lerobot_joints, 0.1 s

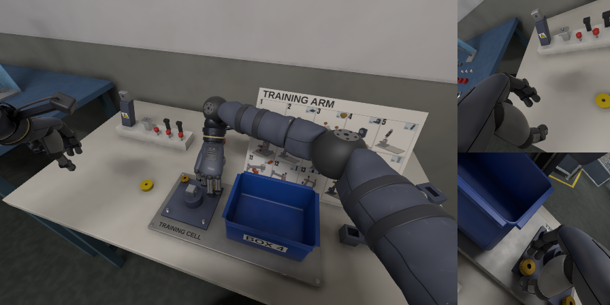R joints 83 -2 -90 54 118 -102 -115, 477 52 48, -1 1 -100, -99 10 1, 35, tips 15 21 124, 24 72 125, 7 72 125, -10 40 66, -21 39 59. L joints 128 86 -110 132 69 -88 68, 430 380 203, 0 0 -100, -91 -42 0, 38, tips 15 -20 124, 24 -73 125, 6 -73 125, -10 -40 66, -22 -39 60. Torso joints 569. Base. Head 2 44. Camera 132 4 524, 71 3 -70, 4 -100 0
{"right_j1.pos": 82.7, "right_j2.pos": -2.0, "right_j3.pos": -90.3, "right_j4.pos": 54.3, "right_j5.pos": 117.9, "right_j6.pos": -102.5, "right_j7.pos": -115.2, "right_grip.pos": 37, "right_thumb_x.pos": 15.1, "right_thumb_y.pos": 21.4, "right_thumb_z.pos": 124.3, "right_index_x.pos": 23.6, "right_index_y.pos": 71.7, "right_index_z.pos": 125.4, "right_middle_x.pos": 6.6, "right_middle_y.pos": 72.0, "right_middle_z.pos": 124.9, "right_ring_x.pos": -10.2, "right_ring_y.pos": 40.4, "right_ring_z.pos": 65.9, "right_little_x.pos": -21.0, "right_little_y.pos": 38.9, "right_little_z.pos": 59.3, "left_j1.pos": 128.4, "left_j2.pos": 86.5, "left_j3.pos": -110.1, "left_j4.pos": 131.6, "left_j5.pos": 69.0, "left_j6.pos": -88.5, "left_j7.pos": 67.8, "left_grip.pos": 39, "left_thumb_x.pos": 15.3, "left_thumb_y.pos": -20.2, "left_thumb_z.pos": 124.0, "left_index_x.pos": 23.9, "left_index_y.pos": -73.1, "left_index_z.pos": 125.4, "left_middle_x.pos": 6.2, "left_middle_y.pos": -73.0, "left_middle_z.pos": 124.9, "left_ring_x.pos": -9.9, "left_ring_y.pos": -40.1, "left_ring_z.pos": 65.7, "left_little_x.pos": -21.5, "left_little_y.pos": -38.8, "left_little_z.pos": 60.0, "t1.pos": 569.0, "forward.pos": 0.0, "left.pos": 0.0, "turn_left.pos": 0.0, "pan.pos": 2.1, "tilt.pos": 44.3}

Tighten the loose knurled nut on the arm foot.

{"right_j1.pos": 83.5, "right_j2.pos": -5.3, "right_j3.pos": -92.8, "right_j4.pos": 50.9, "right_j5.pos": 116.3, "right_j6.pos": -106.2, "right_j7.pos": -124.3, "right_grip.pos": 27, "right_thumb_x.pos": 15.1, "right_thumb_y.pos": 26.4, "right_thumb_z.pos": 124.3, "right_index_x.pos": 23.6, "right_index_y.pos": 66.7, "right_index_z.pos": 125.4, "right_middle_x.pos": 6.6, "right_middle_y.pos": 68.0, "right_middle_z.pos": 124.9, "right_ring_x.pos": -10.4, "right_ring_y.pos": 40.5, "right_ring_z.pos": 65.0, "right_little_x.pos": -20.6, "right_little_y.pos": 38.9, "right_little_z.pos": 59.5, "left_j1.pos": 128.5, "left_j2.pos": 86.3, "left_j3.pos": -110.0, "left_j4.pos": 131.5, "left_j5.pos": 69.2, "left_j6.pos": -88.6, "left_j7.pos": 67.9, "left_grip.pos": 40, "left_thumb_x.pos": 15.2, "left_thumb_y.pos": -20.3, "left_thumb_z.pos": 124.0, "left_index_x.pos": 23.8, "left_index_y.pos": -72.4, "left_index_z.pos": 125.4, "left_middle_x.pos": 6.2, "left_middle_y.pos": -73.9, "left_middle_z.pos": 124.9, "left_ring_x.pos": -9.9, "left_ring_y.pos": -40.0, "left_ring_z.pos": 65.8, "left_little_x.pos": -21.1, "left_little_y.pos": -38.8, "left_little_z.pos": 59.5, "t1.pos": 567.7, "forward.pos": 0.0, "left.pos": 0.0, "turn_left.pos": 0.0, "pan.pos": 2.1, "tilt.pos": 44.3}
